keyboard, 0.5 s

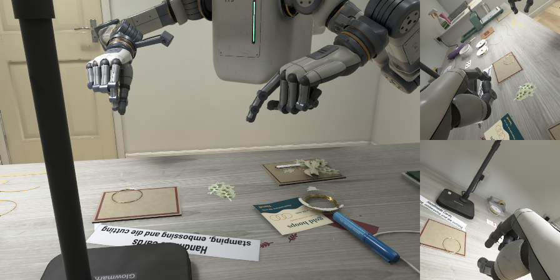R -186 156 681, 5 89 -45, -12 -44 -89, 9, tips 15 29 124, 16 62 125, 7 44 73, -10 40 66, -21 39 59. L 127 162 547, -20 98 1, 96 20 19, 0, tips 33 -78 95, 29 -110 121, 6 -41 64, -10 -38 59, -22 -37 55. Camera 296, -1 32 95, 100 2 0

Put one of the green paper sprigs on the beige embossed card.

R> d16 f18 w33 k14 q14 j2 x6 thumb 0 5 -1 index 0 -4 -1 middle 0 0 -1 ring 0 0 -2 little 0 0 -2 L> a45 f57 s2 k2 e18 j5
